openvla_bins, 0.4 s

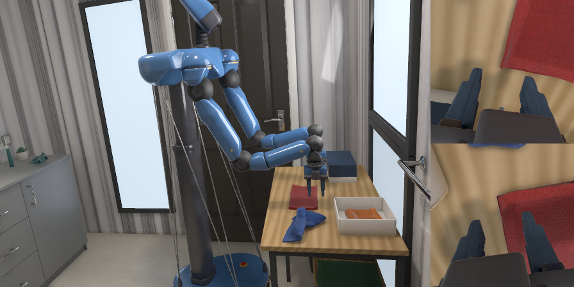R 446 218 1523, 10 96 25, -96 4 26, 46. L 511 156 1736, 11 96 25, -97 4 26, 46. Base. Camera 712, -11 -96 -25

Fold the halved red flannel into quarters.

127 128 126 127 126 126 132 128 128 127 128 125 127 126 128 128 128
